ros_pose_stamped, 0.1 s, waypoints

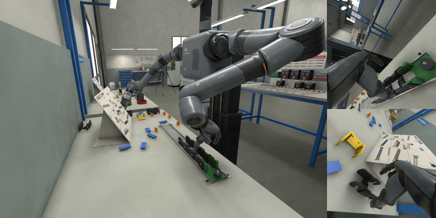R 484 -475 71, 42 -6 -91, 27 96 7, 53, tips 17 -1 124, 28 94 125, 6 44 75, -13 40 67. L 237 329 93, -3 -42 -90, 98 15 -10, 54, tips 17 1 123, 28 -94 125, 6 -44 75, -13 -40 66. Base. Camera 580 837 410, -30 -91 -27, -95 32 -3
right_pose: {position: {x: 0.4837, y: -0.4750, z: 0.0705}, orientation: {x: 0.140, y: 0.966, z: 0.003, w: 0.216}}
right_gripper: {position: 0.0532}
right_thumb: {thumb_x: 0.0170, thumb_y: -0.0010, thumb_z: 0.1237}
right_index: {index_x: 0.0278, index_y: 0.0936, index_z: 0.1252}
right_middle: {middle_x: 0.0056, middle_y: 0.0438, middle_z: 0.0748}
right_ring: {ring_x: -0.0131, ring_y: 0.0404, ring_z: 0.0667}
left_pose: {position: {x: 0.2367, y: 0.3286, z: 0.0928}, orientation: {x: 0.626, y: 0.749, z: -0.176, w: 0.129}}
left_gripper: {position: 0.0537}
left_thumb: {thumb_x: 0.0166, thumb_y: 0.0015, thumb_z: 0.1233}
left_index: {index_x: 0.0279, index_y: -0.0938, index_z: 0.1249}
left_middle: {middle_x: 0.0056, middle_y: -0.0438, middle_z: 0.0748}
left_ring: {ring_x: -0.0131, ring_y: -0.0400, ring_z: 0.0664}
base: {forward: 0.0000, left: 0.0000, turn_left: 0.000}

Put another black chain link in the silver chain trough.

right_pose: {position: {x: 0.4853, y: -0.4706, z: 0.0366}, orientation: {x: 0.138, y: 0.968, z: 0.002, w: 0.212}}
right_gripper: {position: 0.0429}
right_thumb: {thumb_x: 0.0171, thumb_y: 0.0067, thumb_z: 0.1238}
right_index: {index_x: 0.0276, index_y: 0.0866, index_z: 0.1251}
right_middle: {middle_x: 0.0056, middle_y: 0.0438, middle_z: 0.0752}
right_ring: {ring_x: -0.0133, ring_y: 0.0403, ring_z: 0.0668}
left_pose: {position: {x: 0.2370, y: 0.3280, z: 0.0921}, orientation: {x: 0.626, y: 0.749, z: -0.178, w: 0.126}}
left_gripper: {position: 0.0543}
left_thumb: {thumb_x: 0.0165, thumb_y: 0.0014, thumb_z: 0.1233}
left_index: {index_x: 0.0272, index_y: -0.0935, index_z: 0.1247}
left_middle: {middle_x: 0.0056, middle_y: -0.0435, middle_z: 0.0752}
left_ring: {ring_x: -0.0131, ring_y: -0.0400, ring_z: 0.0666}
